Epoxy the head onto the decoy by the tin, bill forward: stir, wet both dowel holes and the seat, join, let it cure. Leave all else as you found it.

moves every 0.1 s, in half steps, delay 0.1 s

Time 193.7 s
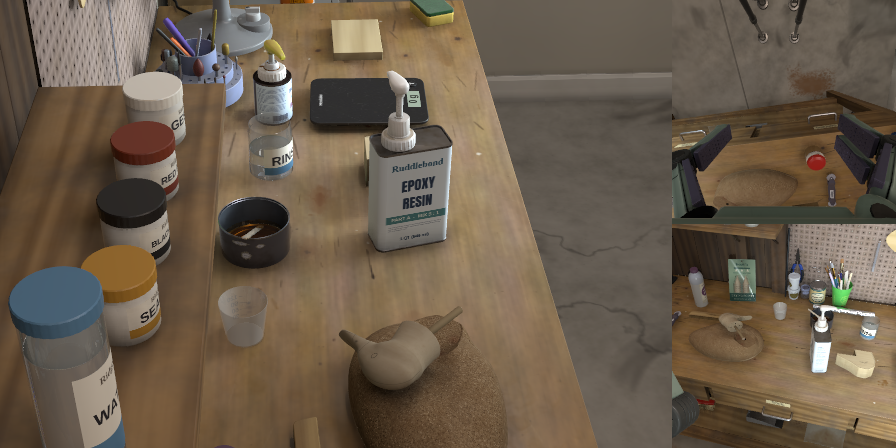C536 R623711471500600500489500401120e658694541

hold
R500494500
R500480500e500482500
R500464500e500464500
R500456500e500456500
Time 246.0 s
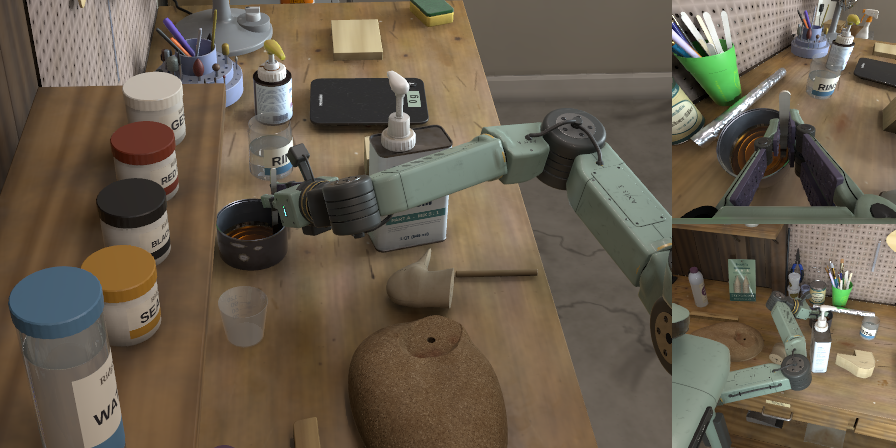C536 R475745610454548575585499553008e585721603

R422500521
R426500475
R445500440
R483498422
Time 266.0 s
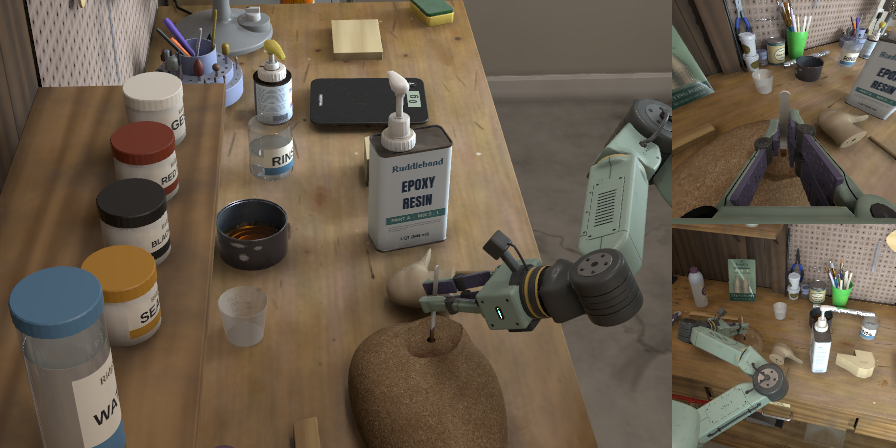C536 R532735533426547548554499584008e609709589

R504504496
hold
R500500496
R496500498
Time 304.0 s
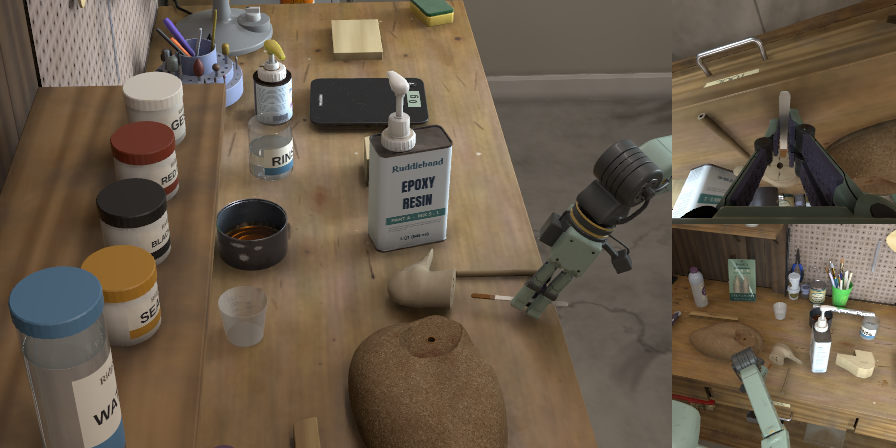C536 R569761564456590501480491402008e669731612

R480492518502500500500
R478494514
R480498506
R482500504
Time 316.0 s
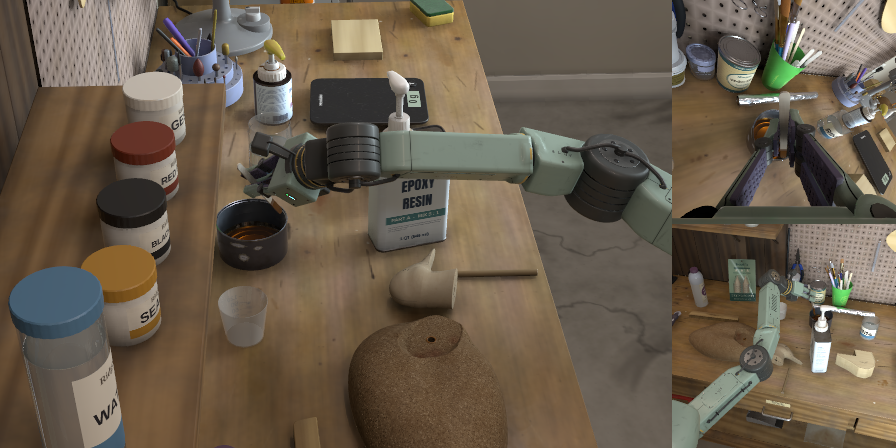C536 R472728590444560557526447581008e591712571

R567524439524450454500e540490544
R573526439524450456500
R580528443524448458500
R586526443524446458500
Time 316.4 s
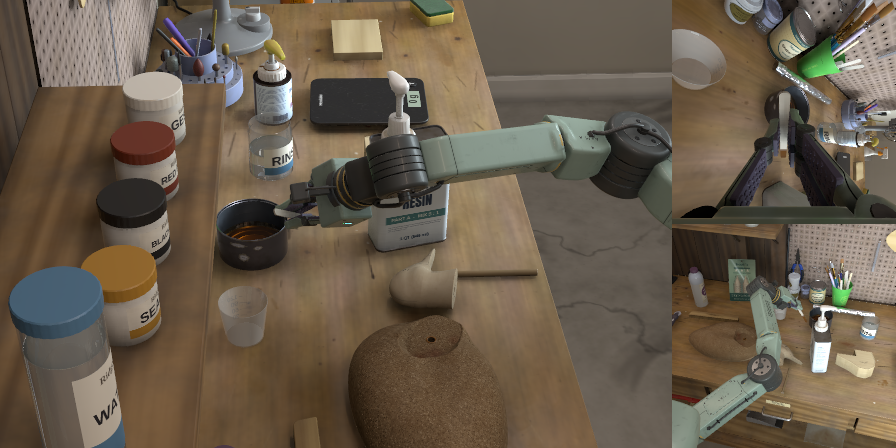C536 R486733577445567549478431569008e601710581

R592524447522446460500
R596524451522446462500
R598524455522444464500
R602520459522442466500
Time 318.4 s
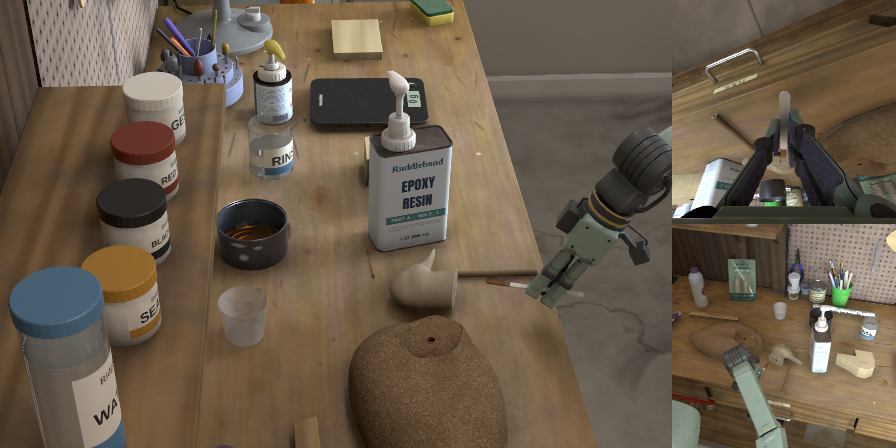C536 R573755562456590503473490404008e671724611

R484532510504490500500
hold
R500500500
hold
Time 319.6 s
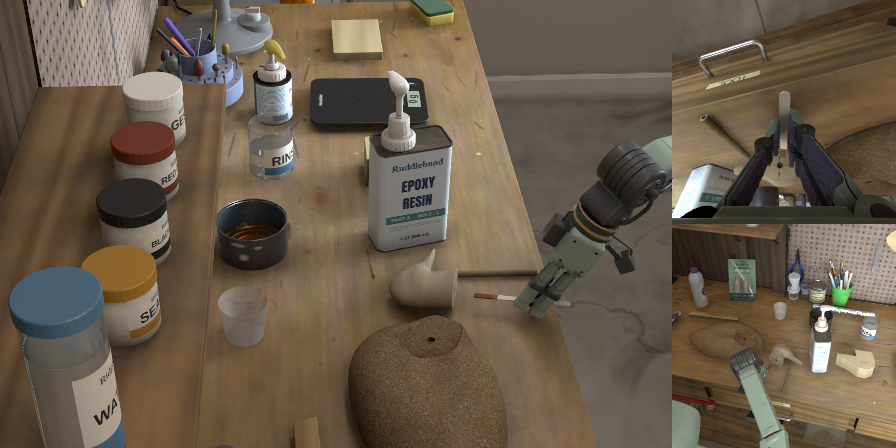C536 R570760564456590502480492402008e670729612

hold
R488494510
R478492518
R478494514498498500500
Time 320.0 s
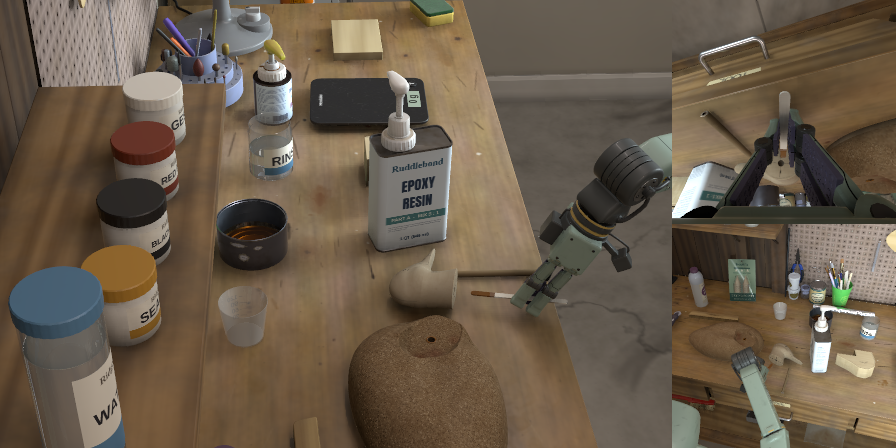C536 R568760566456590502479492402008e669728612

R480498508
R482500504
R482502504
R480502504
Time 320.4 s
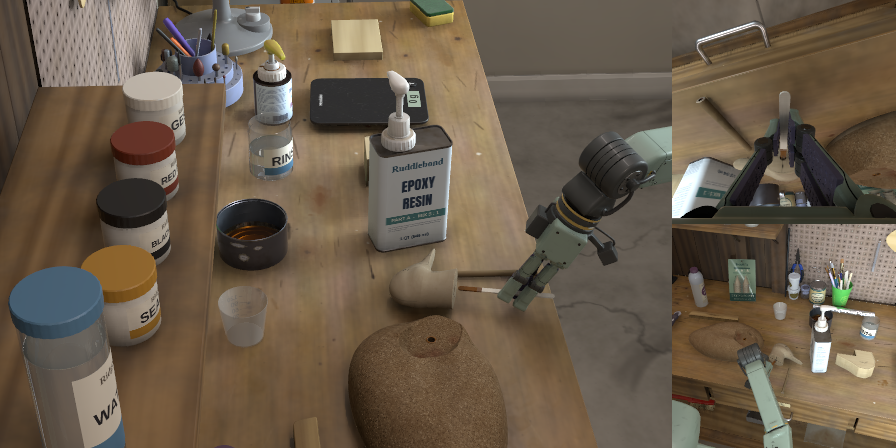C536 R564759567456590501480491402008e666728612

R478502506
R476502504
R474500504
R474500504
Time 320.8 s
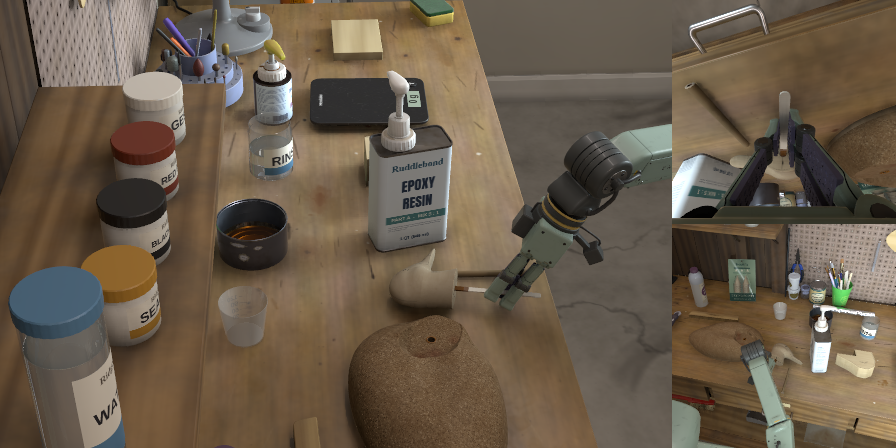C536 R559760568456590501480491402008e662728612

R476500502
R486498502
R494496502
R500496504
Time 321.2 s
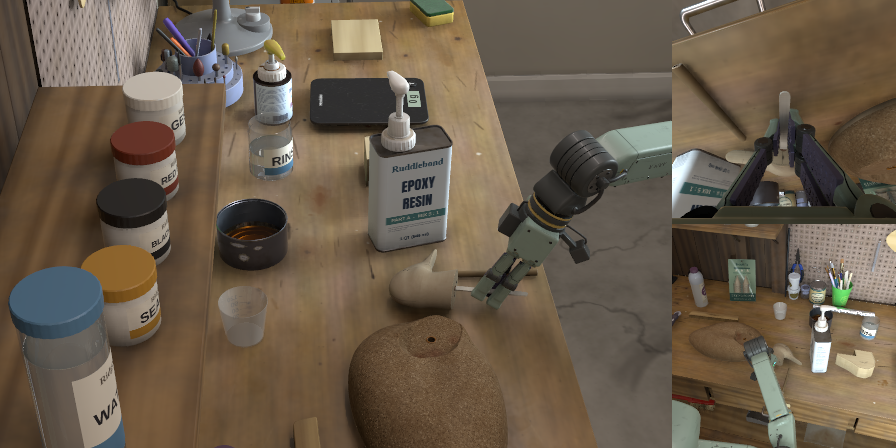C536 R555759569456590501480491402008e658727612

hold
R500502504
R500506502
R502506500
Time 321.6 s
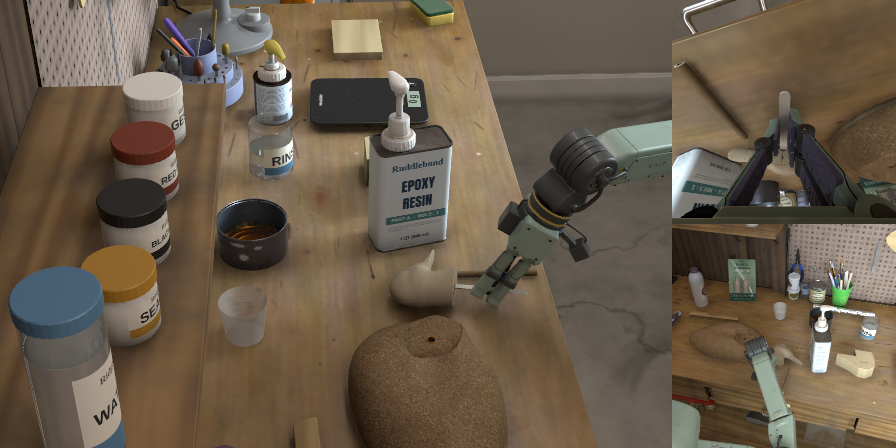C536 R555759570456590501480491402008e659727612

R500506498
R500504496
hold
R500496496
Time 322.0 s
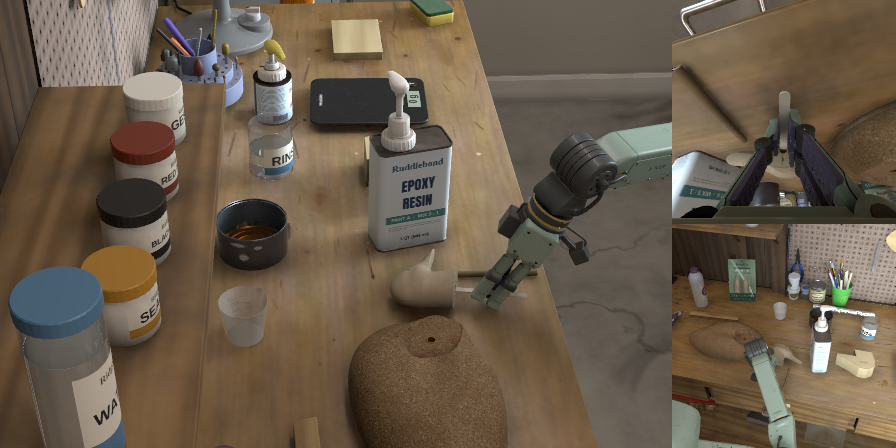C536 R555761569456590501480492402008e659728612

R498494498
R492496500
R488498502
R490498502
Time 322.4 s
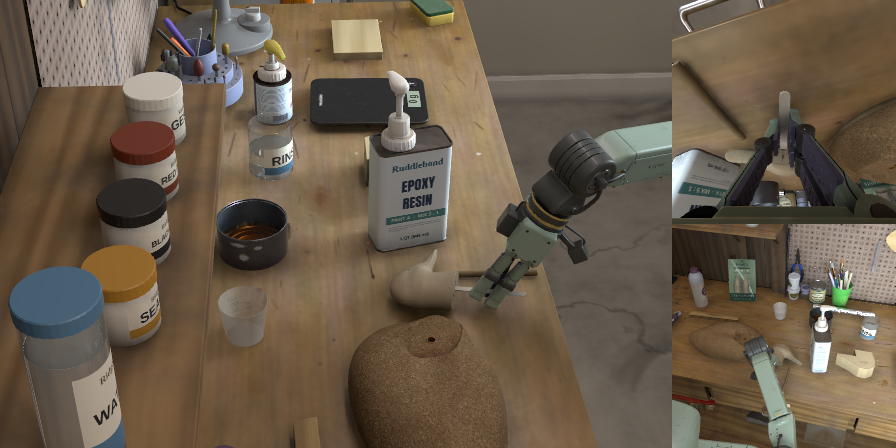C536 R554760569456590501480491402008e658727612

R496496504
R500496504
R502498504
R502502504
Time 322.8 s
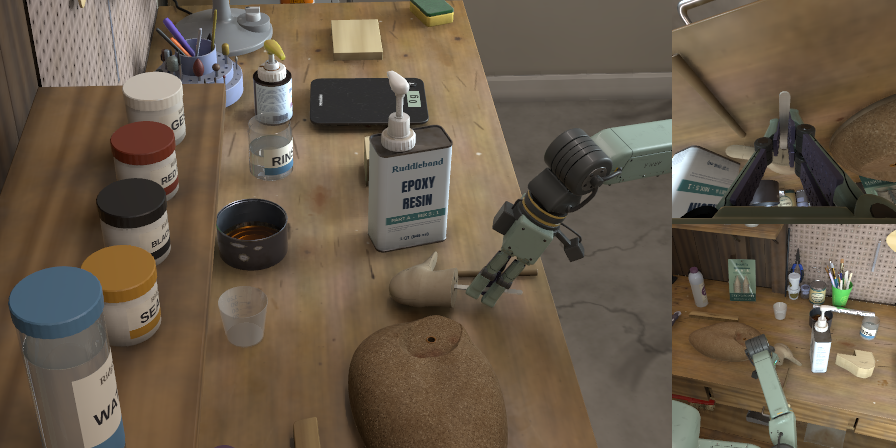C536 R553759570456590501480491402008e657727612

R502506502
R500508500
R500506498
R500504496
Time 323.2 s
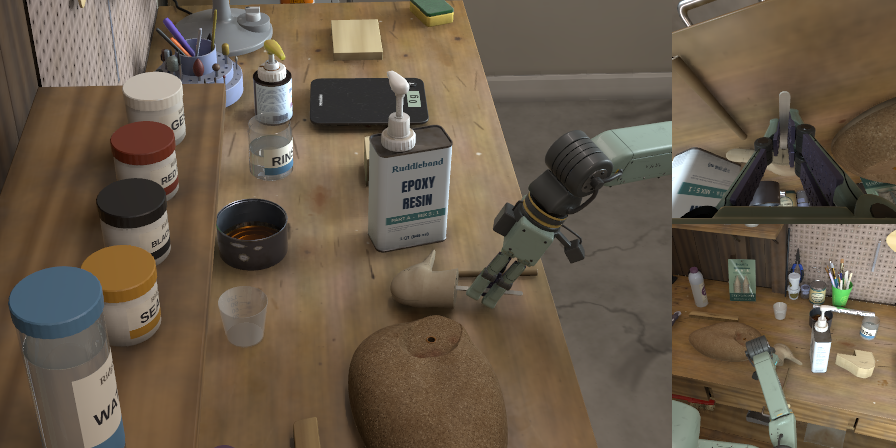C536 R554760570456590501480492402008e658728612

R498500496
R498496496
R498494498
R494496500
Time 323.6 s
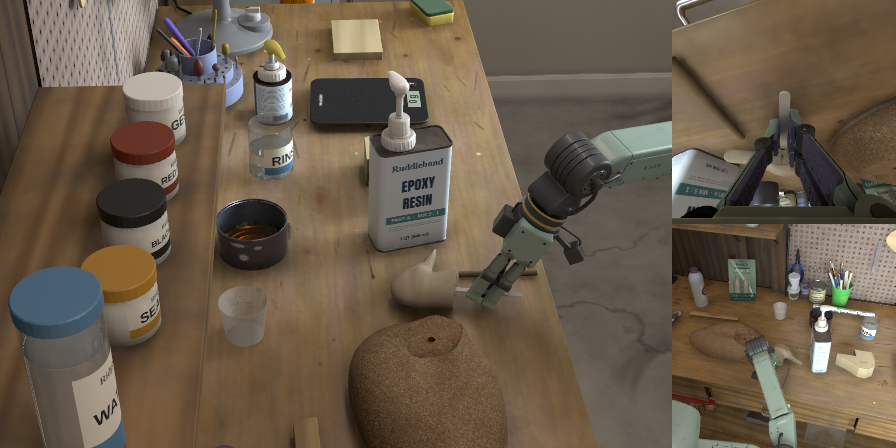C536 R553760569456590501480492402008e657727612

R488498502
R490498504
R496496504
R502496502
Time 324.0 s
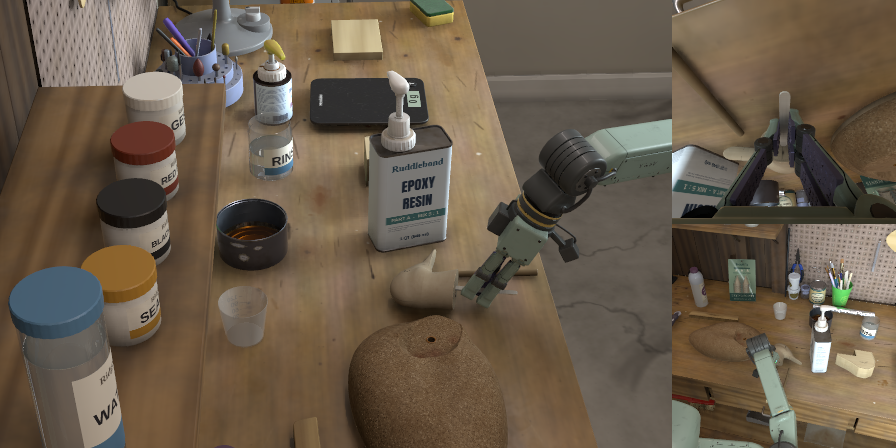C536 R552760570456590501480491402008e655727612

R502498504
R500502504
R500506502
R500506500
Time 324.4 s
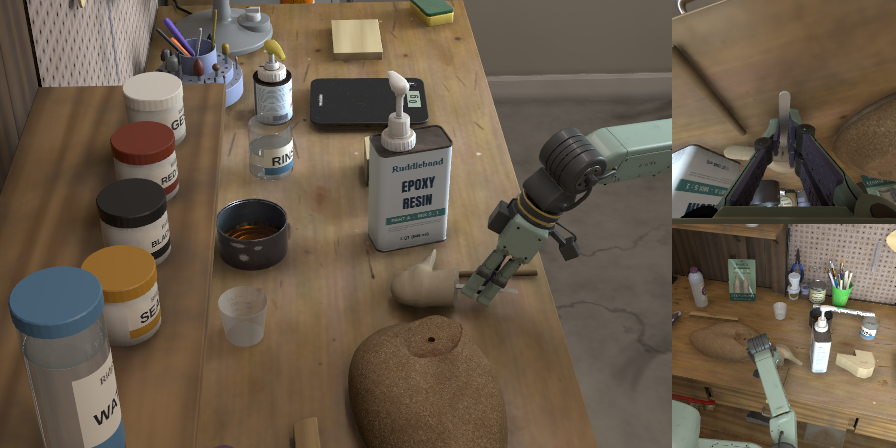C536 R552760570456590501480491402008e656727612

R500506498
R500504496
R500502494
R500498496
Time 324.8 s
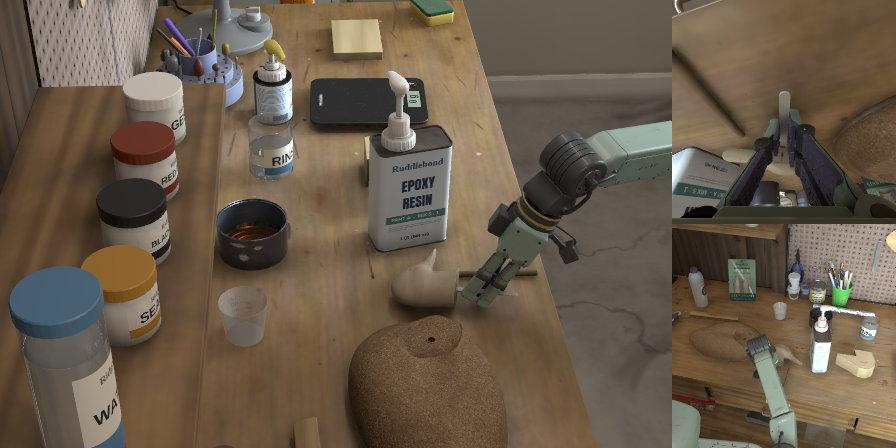C536 R552761570456590501480491402008e656728612

R500494498
R500496502
R500498504
R500500504
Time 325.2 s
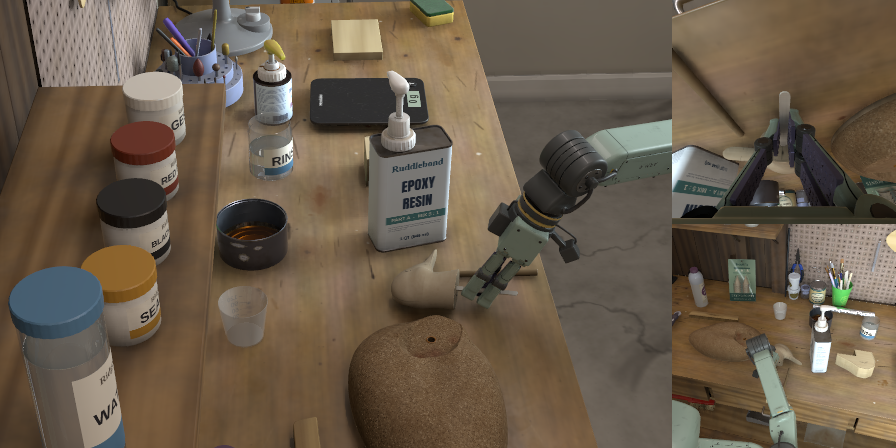C536 R552760570456590501480492402008e656727612

hold
R502500498
R506500498
R522498494e516506502
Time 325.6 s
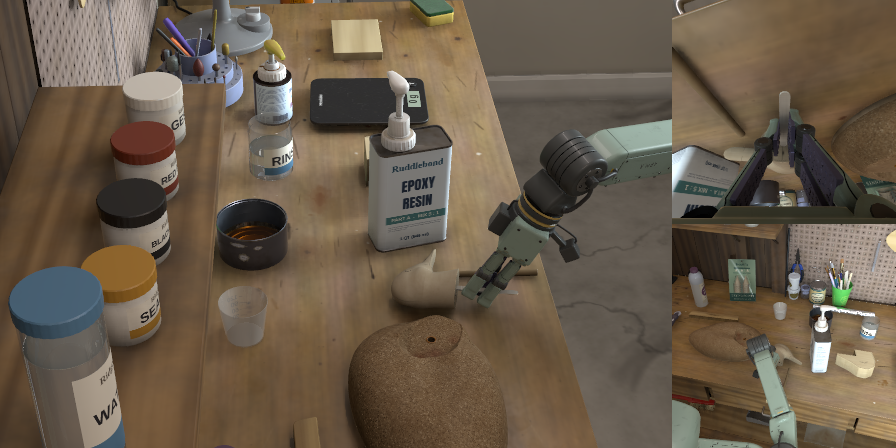C536 R552760570456590501480491402008e656727612

R540498492e528510502
R548498490
R548498490
R546498492
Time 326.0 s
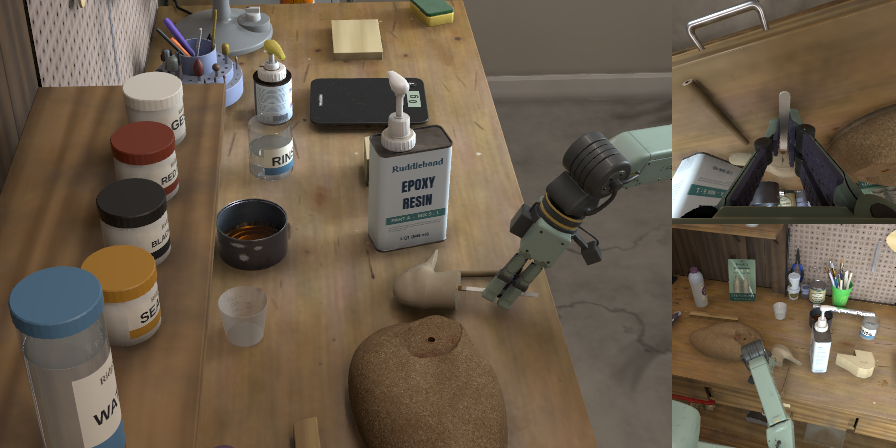C536 R560759568455589501480491402008e662729612

R546500490
R538504486
R528506482
R514504488
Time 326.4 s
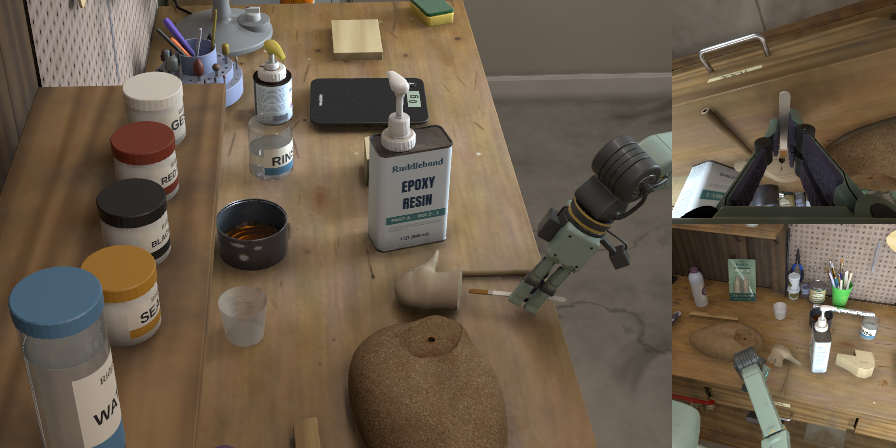C536 R569760565456590501480492402008e669730612

R504502496
hold
hold
hold
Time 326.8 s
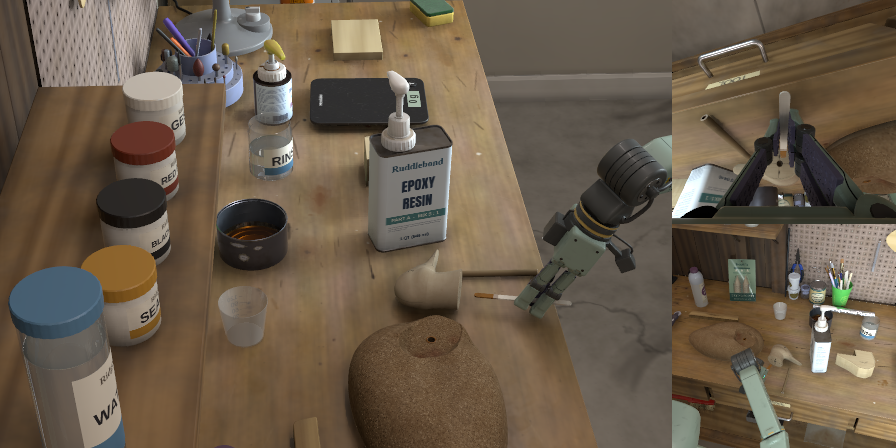C536 R570760564456590501480491402008e670730612

R524456484496516502500
R542414468492532504500
R522418466490546504500
R480448472486554506500
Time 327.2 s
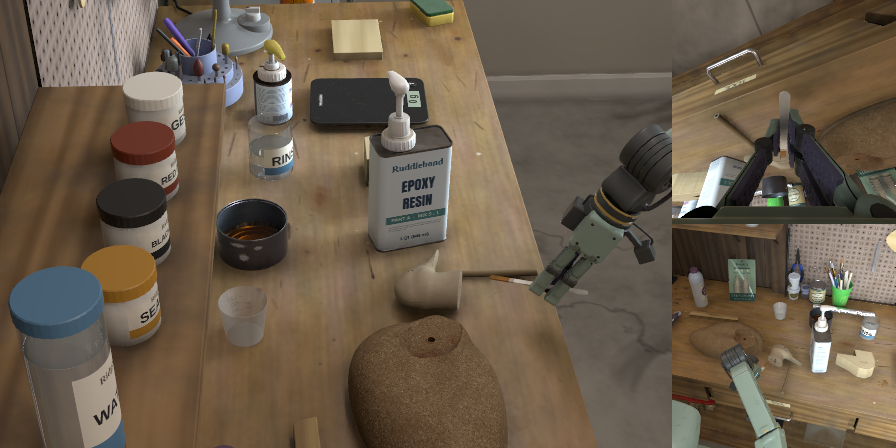C536 R576749560454589505466488407008e672724611

R436476481482562510500
R410492487480566512500
R394496493480568516500
R392496499480566520500
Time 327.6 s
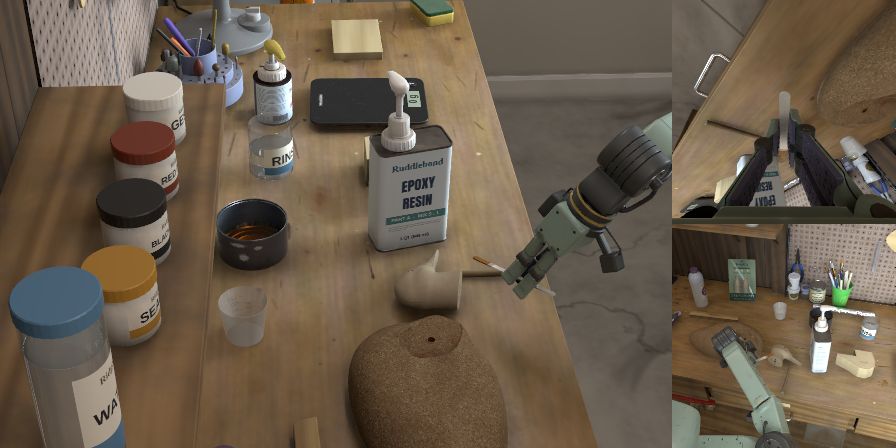C536 R561744556453587515429473435008e658709608

R390494505480564522500
R388492511480564524500e398512477
R388490517478564526500e402526477
R386490521478564526500e412516471
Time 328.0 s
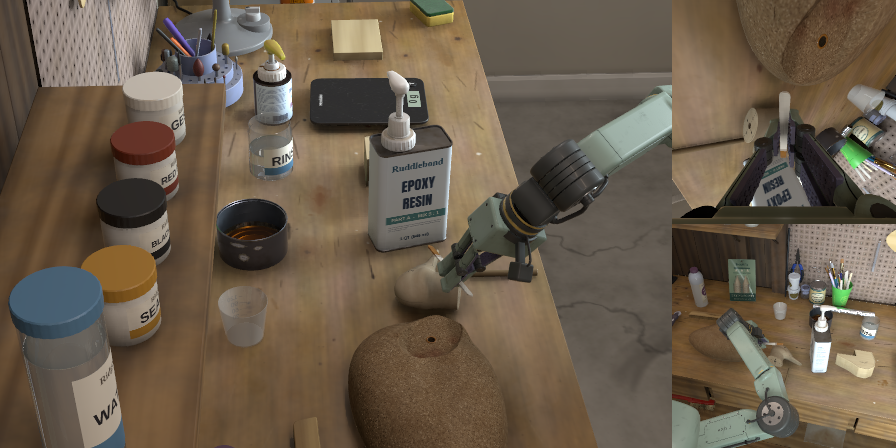C536 R538743557450583525413454479008e637704602

R386486529478564528500e420506465
R386482533478564532500e424508463
R390482541478560534500
R394480545478558536500
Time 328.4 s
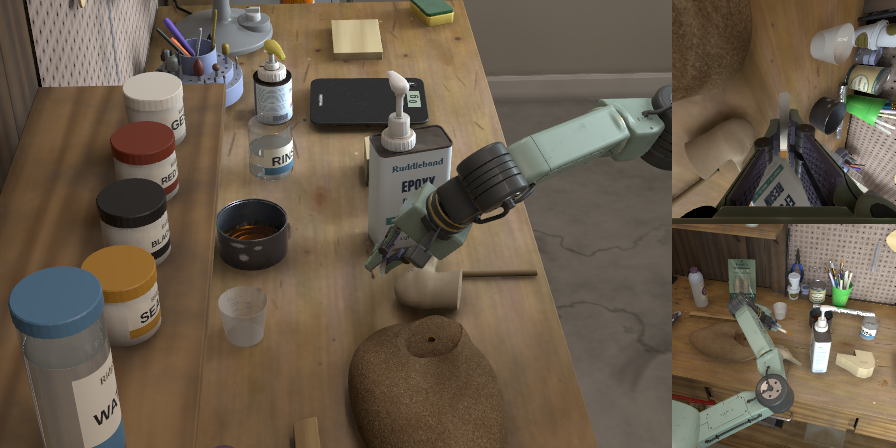C536 R513739563449578536426439527008e619707595

R396478551476560538500
R402476553476558538500
R406476557476556542500
R417476559478554542500
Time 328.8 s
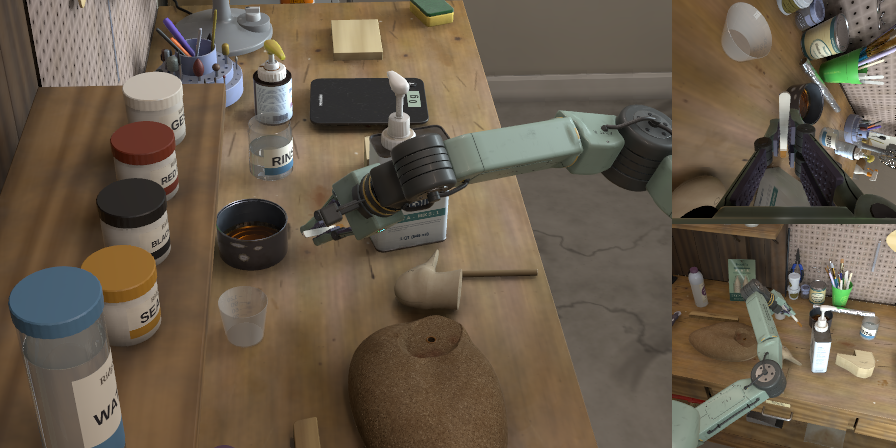C536 R492734574447572545464433564008e605710586

R421476563476554544500
R425476563476552546500
R433478563478548546500
R439480563476548548500
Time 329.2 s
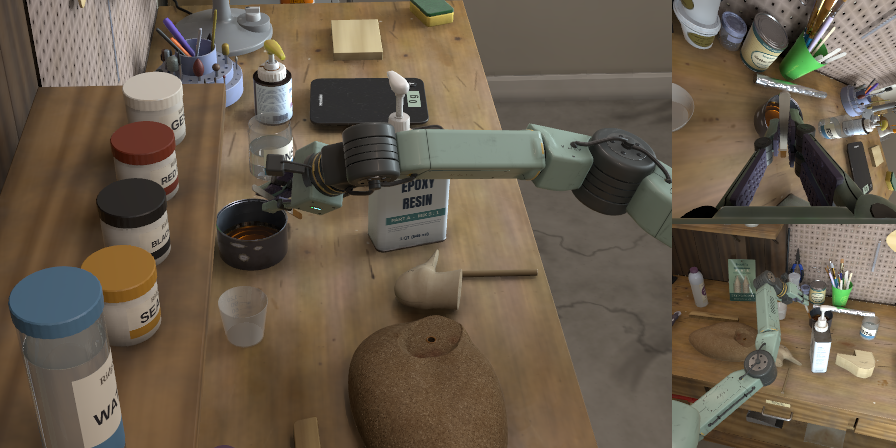C536 R475729587445564554514443581008e595713576

R451492558476546548500
R462506554478542548500
R478530546480538546500
R492552536482534542500
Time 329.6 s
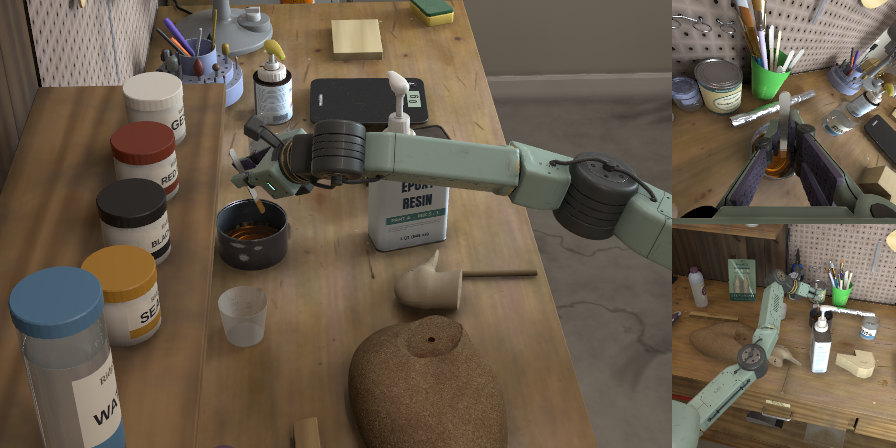C536 R465728598444555562556470577008e587716566

R504572530482532540500
R510578522482526536500
R510562514488516524500
R504534506
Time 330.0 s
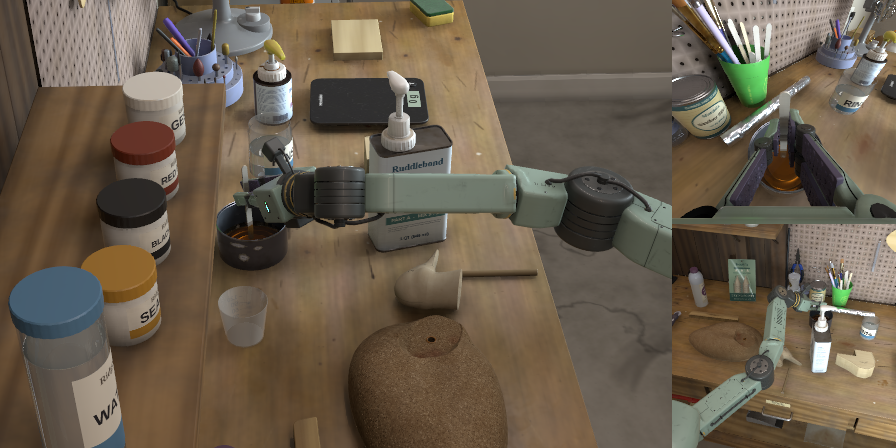C536 R466743604443547567576497565008e589726573

R500512500
hold
R500502500
R500492500502498496500
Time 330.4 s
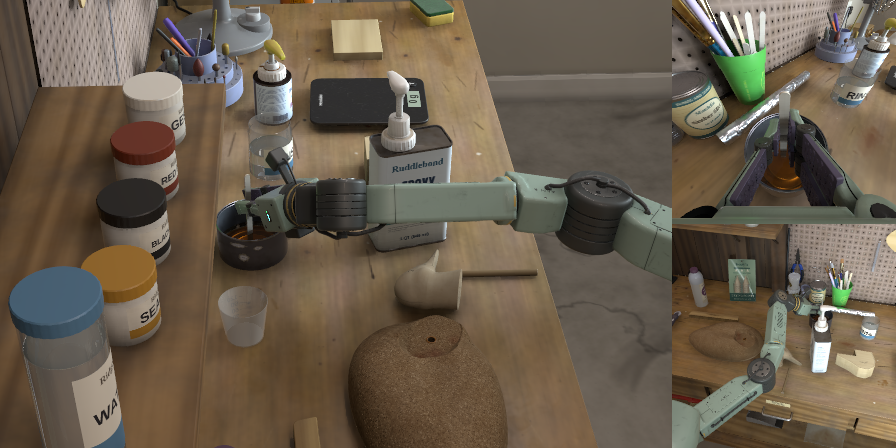C536 R466746604443547567576499565008e590729574

R494448490510486478500
R488408480516474464500
R490424480512478472500
hold
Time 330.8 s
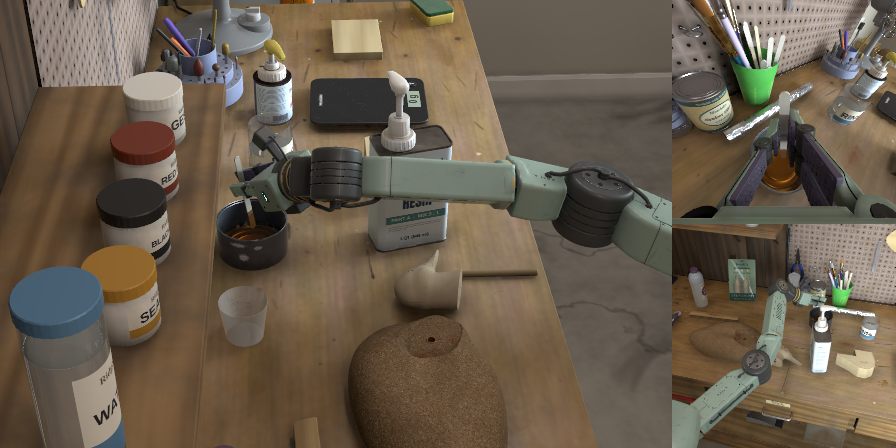C536 R464733601444552564566482573008e588722569

R498502500
hold
hold
hold
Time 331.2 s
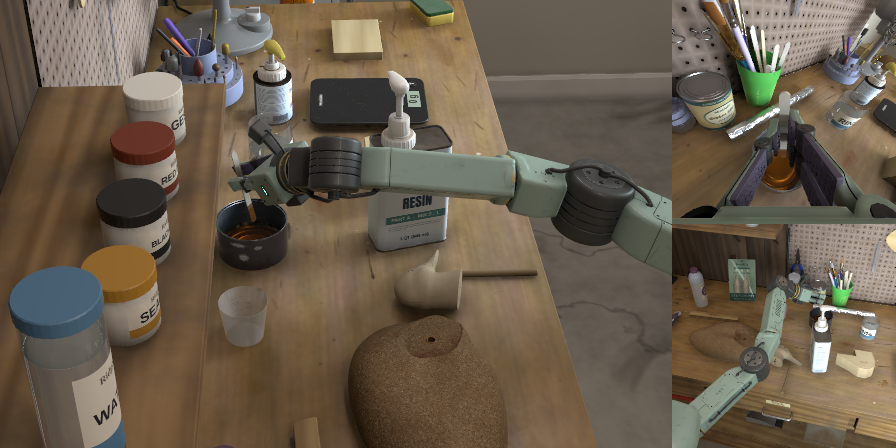C536 R464732601444552564565480574008e587720568

R506480482512484480500
R514460464522466460500
R532470450524458452500
R546500446524456452500
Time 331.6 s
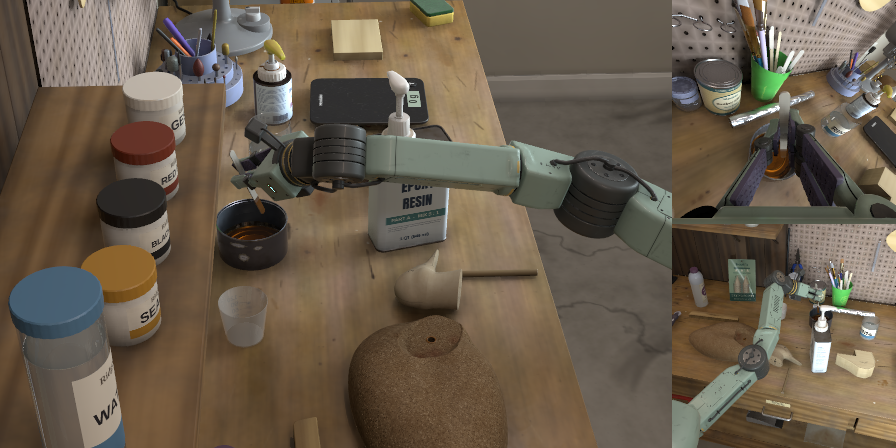C536 R466727596443556561547461579008e588716567

R556520444526454452500
R561524441526452452500
R567526441524452456500
R575528441524450456500
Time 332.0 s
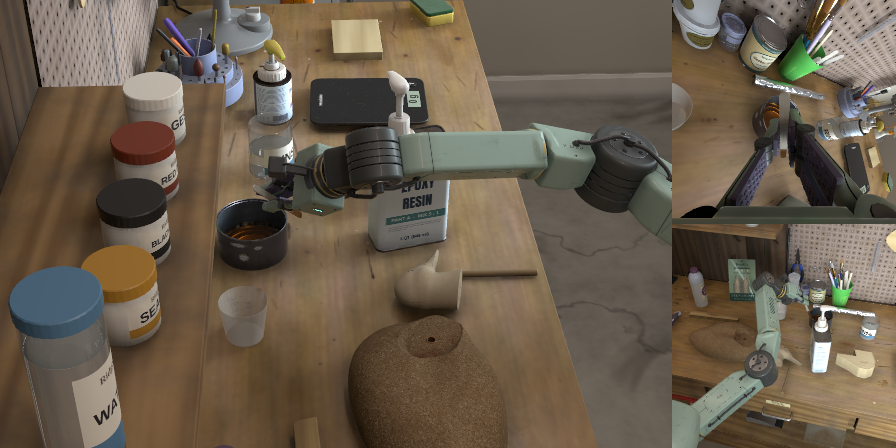C536 R479730583444564553501437577008e595712577

R582526445522448458500
R588526445522448458500
R592526449522446460500
R596524451524444462500
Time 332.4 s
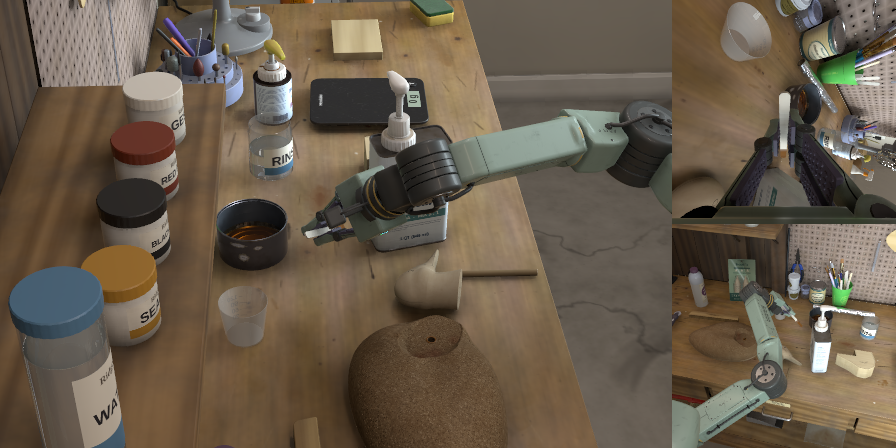C536 R497736571445571544454431556008e607709587

R602522455522444464500
R606522459522442466500
R608518465522440468500
R610518469522440470500
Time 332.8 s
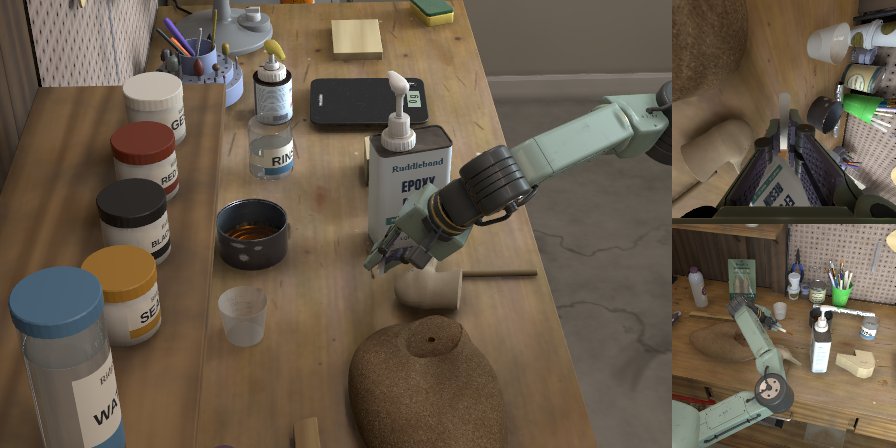C536 R519740562447578534422440516008e620705595

R610514475520440472500
R612512481520438472500
R612510487520438474500
R612508491520436478500
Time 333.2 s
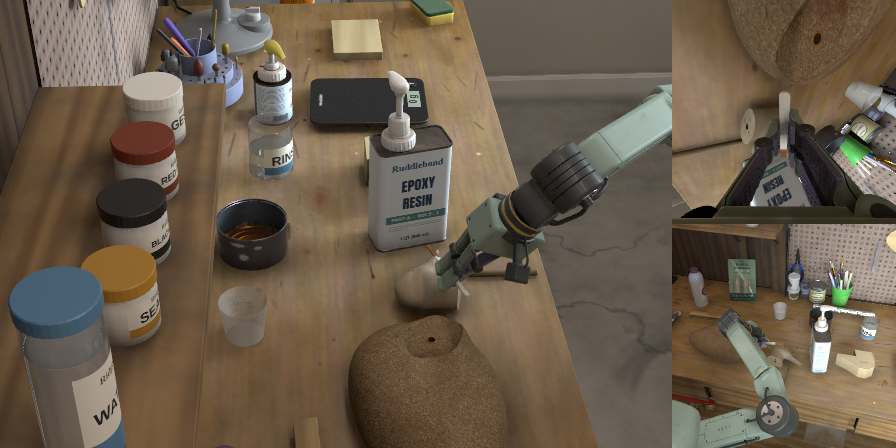C536 R542743557449583524415457469008e637704602

R610506497520434480500e590534527
R606504503520434482500e588544523
R596506507518436484500
R586508511518438486500
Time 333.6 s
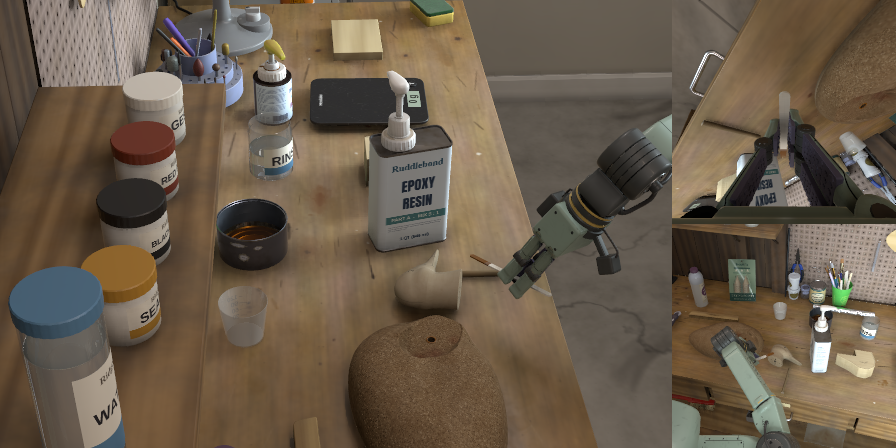C536 R566744557452587513436476427008e657710608

R560516515514448488500
R534528518512458492500
R508542520508468494500
R488552520506474496500
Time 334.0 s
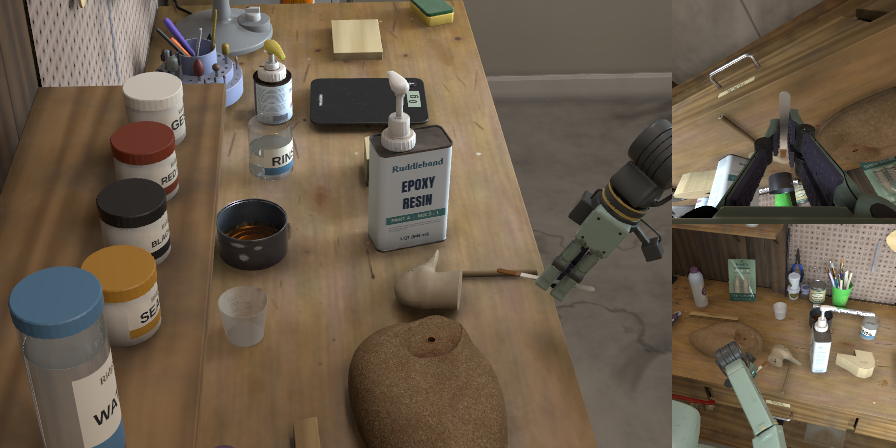C536 R577749560455589505466488407008e671721611

R476554520506480498500
R474552518506484500500
R486532512502490500500
R496510504
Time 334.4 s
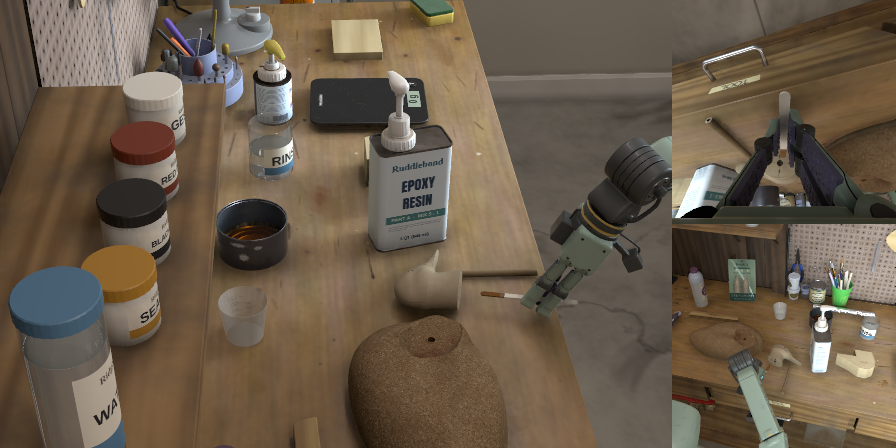C536 R572760564456590502480492402008e671730612

hold
R500500500
hold
hold
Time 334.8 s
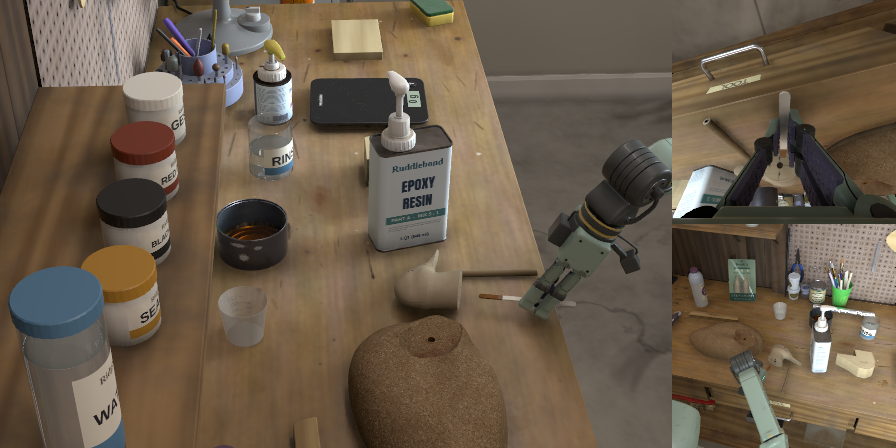C536 R572760564456590501480492402008e671732612

hold
R488496508
R478492516502500500500
R476494514
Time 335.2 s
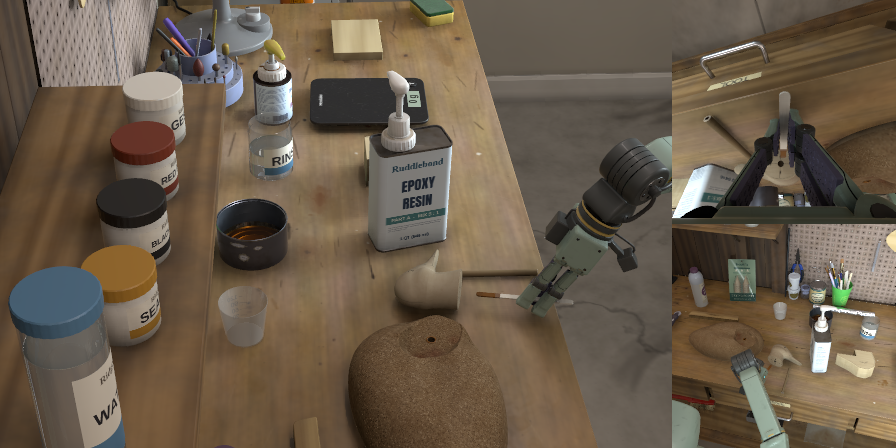C536 R571760565456590501480492402008e671731612

R480498508
R484500504
R484502502
R478502504
